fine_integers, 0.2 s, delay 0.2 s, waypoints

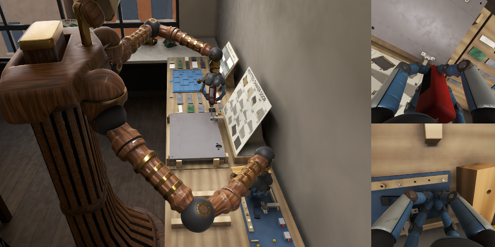R 686 -264 34, 2 18 -98, 84 53 12, 6, tips 0 -14 178, 11 -1 178, 0 12 178, -10 0 178. L 664 365 205, -2 -1 -100, -90 44 1, 35, tips 0 30 176, 27 -2 176, -1 -25 176, -27 1 176. Base. Camera 181 -1121 1097, 17 80 -57, 98 -21 -1
68596,-26403,3386,-14748,-26890,-2588,630,0,-1351,17807,1085,-58,17811,48,1239,17827,-1050,8,17800,66423,36461,20503,16530,-26472,64,3524,0,2975,17615,2737,-185,17637,-102,-2509,17593,-2739,76,17620,0,0,0

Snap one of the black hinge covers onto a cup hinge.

69223,-23469,3886,-14749,-26891,-2586,0,0,-1173,17659,715,26,17623,67,841,17610,-755,103,17636,66517,36491,20548,16481,-26507,63,2116,0,610,16242,-607,-146,15540,-21,511,15767,573,183,15516,64,-55,6
